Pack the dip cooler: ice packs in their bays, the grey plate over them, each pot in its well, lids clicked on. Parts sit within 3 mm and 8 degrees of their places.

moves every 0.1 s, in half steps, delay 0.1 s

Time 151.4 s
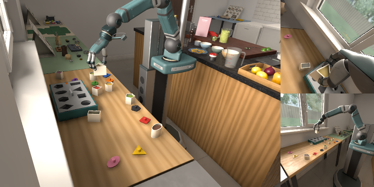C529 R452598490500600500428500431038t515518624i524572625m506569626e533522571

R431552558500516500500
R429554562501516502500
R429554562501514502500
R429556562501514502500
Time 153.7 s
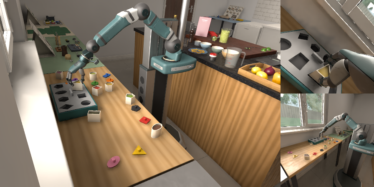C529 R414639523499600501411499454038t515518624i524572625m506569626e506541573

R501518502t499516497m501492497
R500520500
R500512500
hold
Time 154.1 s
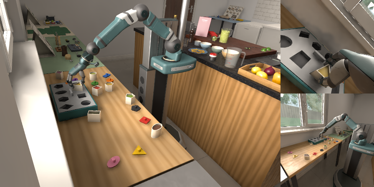C529 R414643523499600501411499454038t515518624i524572625m506569626e505542572

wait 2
Rt499508499i499495499m500496499
Rt499500500i500500501m500500501
Rt500498500i500502500m500502500
Rt500496500i500504500m500504500
Rt500491500i499510499m500514499
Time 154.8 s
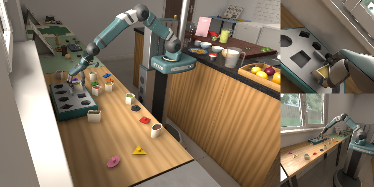C529 R414643523498600501411499454041t515516624i525573626m506571626e505542572

Ri499510500m500515499
Rt500498500m500509499
Ri500503500m500501500
hold
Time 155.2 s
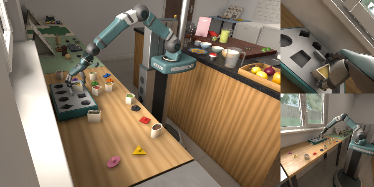C529 R414643523499600501411499454059t515510624i523583625m506584625e505542572

hold
R500490500t500501500
R499474498
R509452498i500499500
R526434498500498500500
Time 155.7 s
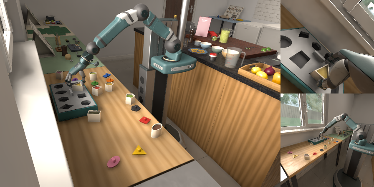C529 R414641523498600501411499454057t515511624i524584625m506583625e505541573

R545424496500494500500t500490500i500509500m500510500
R561428494503492500500
R572434493503490500500
R578438491503488500500
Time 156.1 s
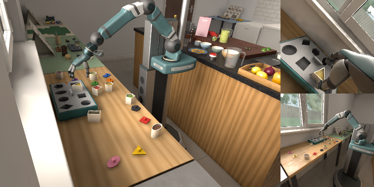C529 R422626522498600501413499451071t515504625i524590625m506590626e515531576

R581440491503488500500
R581440491503488500500
R580442492503488498500
R577444492503488498500
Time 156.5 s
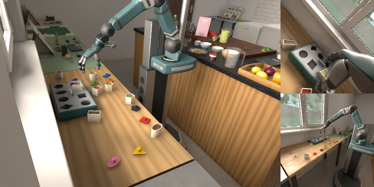C529 R439613521496600502418498443076t515501624i524592625m506592625e529521581

R567452492503488500500
R550464492502492499500
R528480494502496499500
R512492496
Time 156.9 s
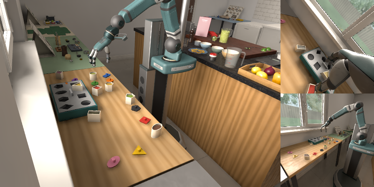C529 R452602520496600504422499437076t515501624i524592625m506592625e541515586

hold
hold
hold
R499500498500500500500 B503500500
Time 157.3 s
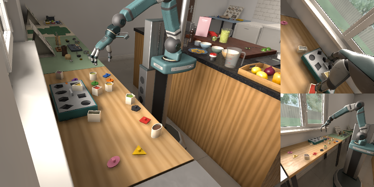C529 R454601519496600504423500436076t515501624i524592625m506592625e542515586

B510500499
B520500497
B532500495
B542500493
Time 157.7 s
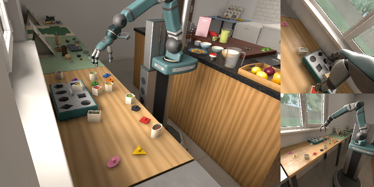C529 R456601515496600504423499437076t515501624i524592625m506592625e544515582

B550500492
B557499491
B563499490
R502500499 B567499491
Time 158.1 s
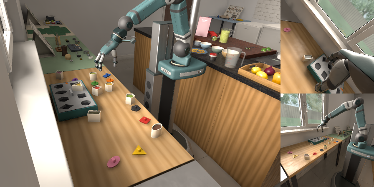C529 R464601498496600504421499439076t515501624i524592625m506592625e553515565

B568499492
B567499491
B565499491
B561500492
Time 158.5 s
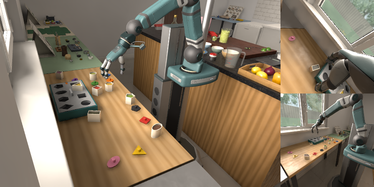C529 R475601475496600504419499441076t515501624i524592625m506592625e566515540

B555500493
B547500493
B539500493
B528500496
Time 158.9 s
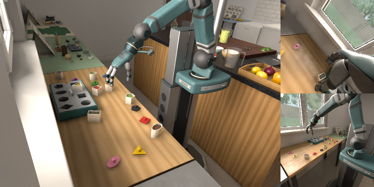C529 R483601457496600504418499442076t515501624i524592625m506592625e575515518

B517500497
hold
hold
hold
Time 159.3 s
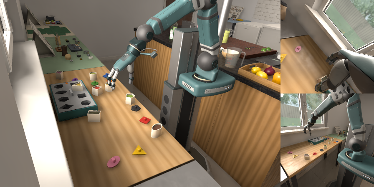C529 R485601452497600504418500443076t515501624i524592625m506592625e579515511

hold
R503502498
R513512498500498500500
R528524494500494500500
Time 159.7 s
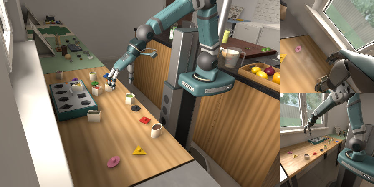C529 R486602452497600504418499443076t515501624i524592625m506592625e579515511

R546542488501490502500
R562558483501488502500
R571566481502486499500
R574566479502486499500
